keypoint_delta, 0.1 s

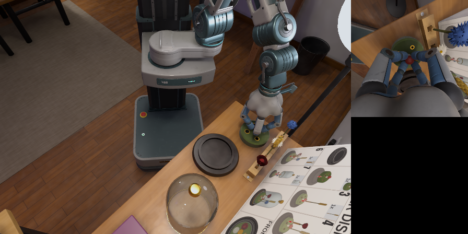R 289 653 401, 7 98 -18, -39 -14 -91, 19, tips 0 -18 157, 19 0 157, 0 19 157, -19 0 157. Base. Camera 714, 1 83 56, 100 -1 0

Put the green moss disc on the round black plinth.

R490479494492498485501502513t500509496i485500493m500485493r514500493 B500500500
